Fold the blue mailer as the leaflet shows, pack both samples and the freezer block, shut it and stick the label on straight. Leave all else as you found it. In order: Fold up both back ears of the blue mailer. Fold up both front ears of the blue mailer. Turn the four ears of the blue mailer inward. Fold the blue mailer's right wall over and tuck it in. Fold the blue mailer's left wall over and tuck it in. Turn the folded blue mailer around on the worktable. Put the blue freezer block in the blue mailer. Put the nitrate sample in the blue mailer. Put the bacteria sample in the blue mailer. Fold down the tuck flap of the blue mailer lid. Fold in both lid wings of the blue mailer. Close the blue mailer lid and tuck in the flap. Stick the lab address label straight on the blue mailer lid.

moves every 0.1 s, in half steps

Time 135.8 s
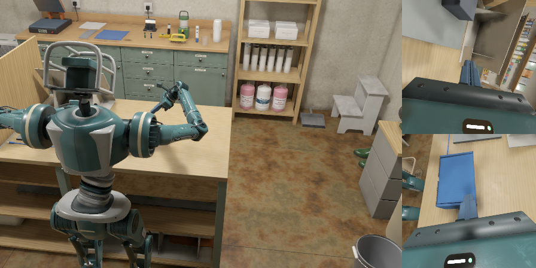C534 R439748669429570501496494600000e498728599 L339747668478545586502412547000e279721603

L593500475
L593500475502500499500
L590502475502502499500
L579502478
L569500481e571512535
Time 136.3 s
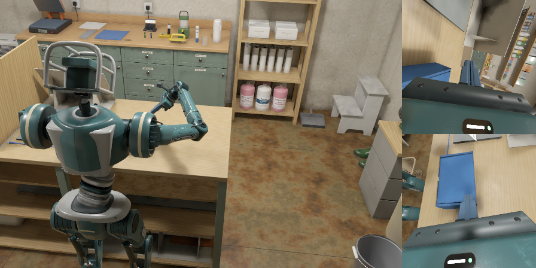C534 R439748669429570501496494600000e498728599 L364747661479544587502411546000e301730618

L565500482502502499500e567454552
L554500485e565386566
L540500489501500502500e564390551
L535500490e558426531
L537500489e559450520
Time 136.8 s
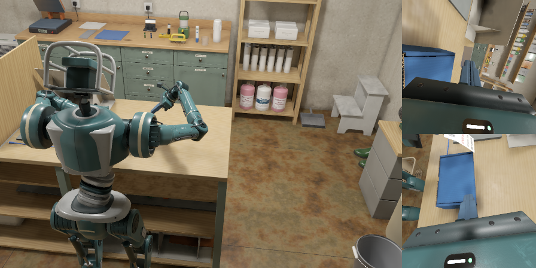C534 R439748669429570501496494600000e498728599 L378747658480543588503410544000e319710631

R479510506 L550500486500500500500e571454518
R437528520499500498500 L571502480e596450515
R422532524 L587502474500502500500
R454516513e474504516 L591500474502502499500e616456495
R490502503500500500500e492502503 L587510474e617448486
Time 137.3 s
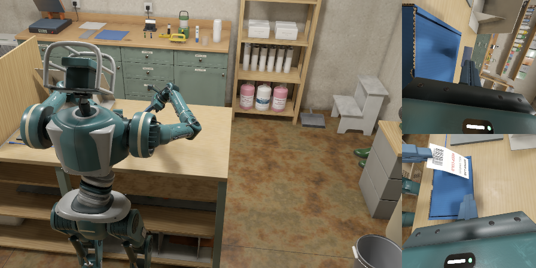C534 R427754673430571500495495600000e491730604 L397748652480542589503410543000e345698633

L578526476e605470478
L556532484500502500500e572492481
L525516493e531498491
Le506498498
L500500500
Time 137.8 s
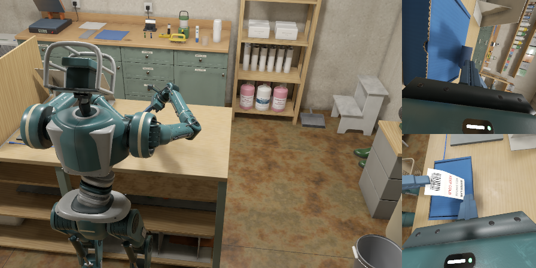C534 R427753673429571500495495600000e490730604 L409752649481541589503409542000e361694630

hold
hold
L501514504
R496502498 L502528506
R476514496 L501532502
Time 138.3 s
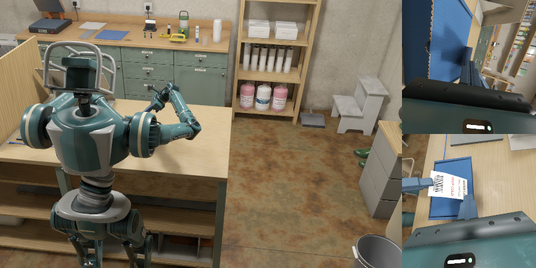C534 R427753673429571500495495600000e490730604 L410756649481541589504409542000e362696630

R454526493 L500532497
R443532492 L498532491
R447534491501500502500 L498530488
R460542491 L500532490
R473548491 L499530493
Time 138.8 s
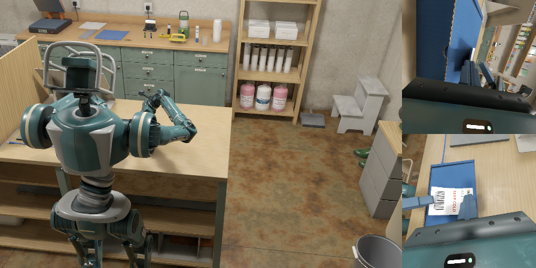C534 R414763670429570500495495600000e485736604 L409764647481541589504409542000e364703629

R485542491 L499518496
R495530494 L500506497500500500516
R500514497 L500500500
L500498500
L500496500
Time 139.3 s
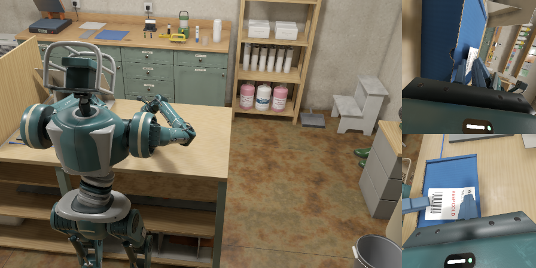C534 R412769669429570501495494600000e485738603 L409766647481540589503409542016e365704629

hold
L500498500
L500496497
L504490482
L506486462497500500500e513496494
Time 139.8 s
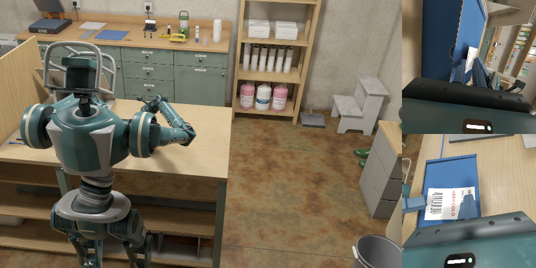C534 R412769669429570501495494600000e485739603 L410765645481541589503409542016e365704628

L501492450492500499500e513498494
L496504447486500501500
L491516451478500502500
L490526459476498501500e496508501
L493538478e512498496
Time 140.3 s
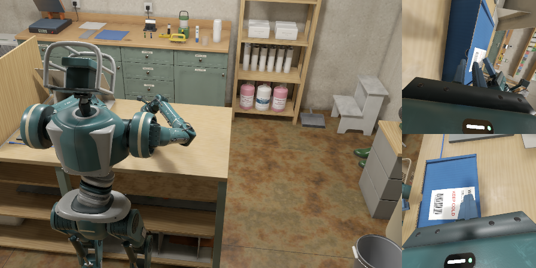C534 R412769669429570501495494600000e485738603 L408767632480554582504417556016e366705628

L497544500496500501500e513502494
L501532517e502506499
R500504497 L502516522e494502502
R498504484 L500506513e494504502
R499506473
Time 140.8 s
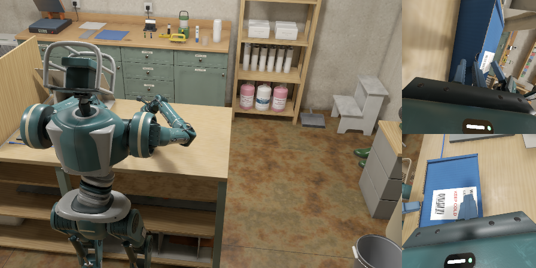C534 R412769668429570501495494600000e485739602 L408774634480555581504418557016e367706627

R498506466
R499506463
R499506463
R499506463
R499506463
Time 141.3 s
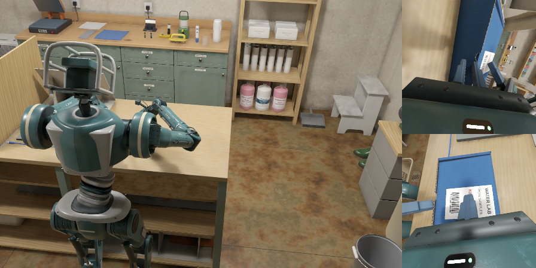C534 R411769658429570501495494600000e491742596 L408774634480556581504418557016e367706628

R499506463
R500506464
R498506466
R497506464
R498506466
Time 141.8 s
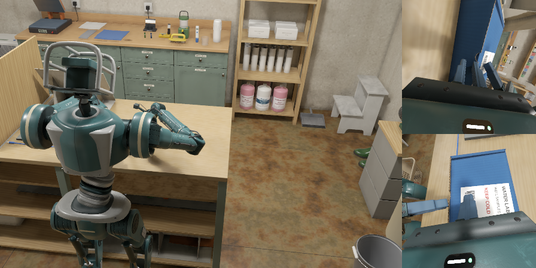C534 R410770649429570501495494600000e496743591 L408774634480556581504418557016e367706628

R500506477
hold
hold
hold
R514466512
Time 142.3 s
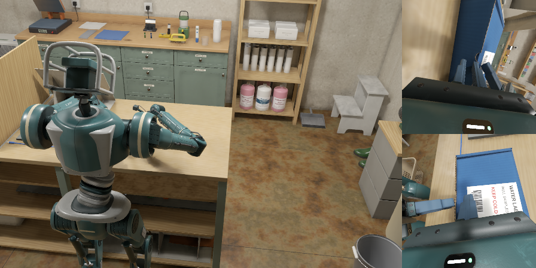C534 R410770646429570501495494600000e497743589 L408774634480556581504418557016e367706628

R530428522499500498540 L500496500
R553420525500500500540 L500466484
R569432519500500500540 L498434468500500500540e507454499
R581440515500500500540 L498418471500500500540e518412491
R585448514500498500540 L499414480500500500540e518390484
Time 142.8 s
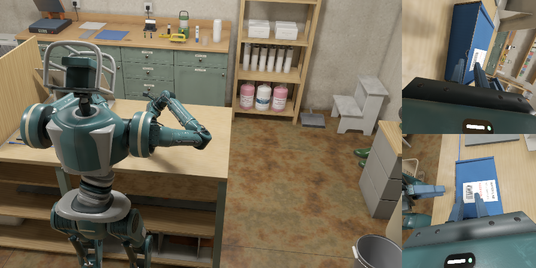C534 R426751651429570501496494600030e503733591 L408762629481556581504418557028e368695627

R586452516500498500540 L499412486500500500540e511388476
R585450517 L498418488498500501533e505390468
R585448517 L499450493e503430475
R580454513 L500484497
R549474510
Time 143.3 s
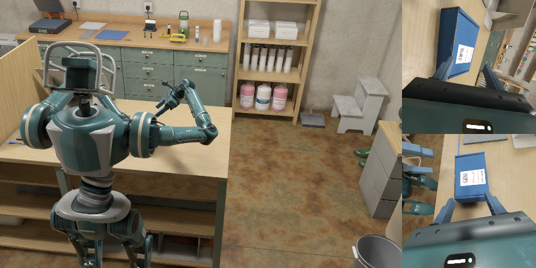C534 R449737655429570500495494600070e510725588 L408745627481556581504418558070e370674621

R515492503
hold
hold
hold
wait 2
L500502500
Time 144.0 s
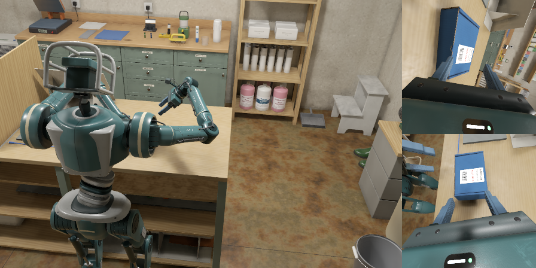C534 R451736655429570500495495600070e510724588 L408745627480556581504418558070e370674622

hold
hold
hold
hold
hold
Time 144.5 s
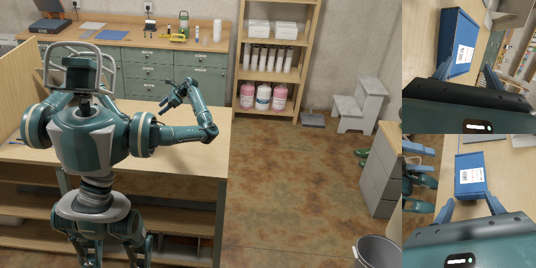C534 R451736655429570500495495600070e510724588 L408746627480556581504418558070e370674622

hold
hold
hold
hold
hold
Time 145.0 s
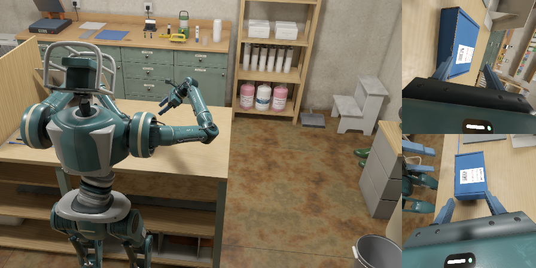C534 R451736655429570500495495600070e510724588 L408746627480556581504418558070e370674622

done
